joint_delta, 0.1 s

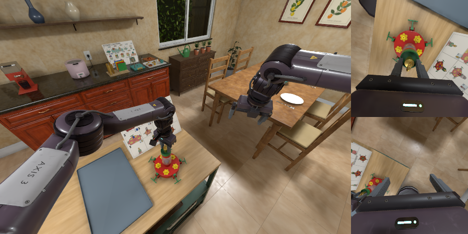R joints 134 52 -131 100 -74 8 155, 549 -342 413, 27 -12 -96, -39 -92 0, 110. L joints 87 1 -109 52 -72 9 104, 574 16 196, 0 0 -100, 64 77 0, 35. Torso joints 907. Base. Camera 142 -8 805, 75 -5 -66, -7 -100 0

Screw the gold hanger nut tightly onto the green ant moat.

R501500500500500500500500 L494501513495492490765500
